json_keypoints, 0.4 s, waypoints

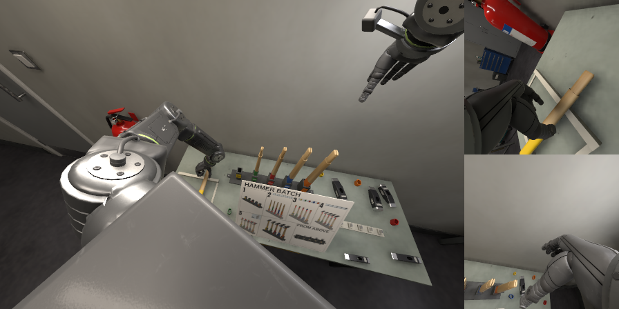R 569 7 627, 0 0 -100, 100 0 0, 81, tips 13 -10 103, 18 89 104, 3 90 105, -11 90 102, -24 88 86. L 317 408 66, -25 -27 -93, 43 -89 14, 27, tips 13 -12 104, 12 -66 106, 6 -36 62, -8 -34 56, -18 -33 50. Base. Head 39 55. Camera 111 47 835, 44 36 -82, 63 -78 0
{"right": {"points": [569.4, 7.1, 746.5, 518.8, 6.9, 626.7, 619.4, 6.9, 626.4], "thumb": [12.5, -10.3, 103.3], "index": [17.8, 89.0, 104.3], "middle": [3.3, 89.6, 105.3], "ring": [-10.6, 89.9, 102.2], "little": [-23.7, 87.8, 85.8]}, "left": {"points": [347.5, 440.2, 177.8, 327.7, 387.3, 69.3, 307.2, 429.3, 62.8], "thumb": [12.7, -11.6, 104.3], "index": [12.3, -66.3, 105.5], "middle": [5.6, -36.4, 62.5], "ring": [-8.3, -33.9, 55.7], "little": [-17.7, -32.6, 49.8]}, "base": [0.0, 0.0, 0.000], "head": [0.676, 0.965]}

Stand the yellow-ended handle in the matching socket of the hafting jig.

{"right": {"points": [569.0, 6.8, 746.7, 518.7, 6.8, 626.7, 619.3, 6.8, 626.7]}, "left": {"points": [346.7, 437.3, 146.9, 325.8, 386.6, 38.1, 307.5, 424.2, 32.3], "thumb": [12.7, -15.6, 104.3], "index": [12.3, -62.3, 105.5], "middle": [5.6, -36.4, 61.8], "ring": [-8.4, -34.0, 55.0], "little": [-17.2, -32.7, 49.0]}, "base": [-0.2, 0.3, 0.000]}
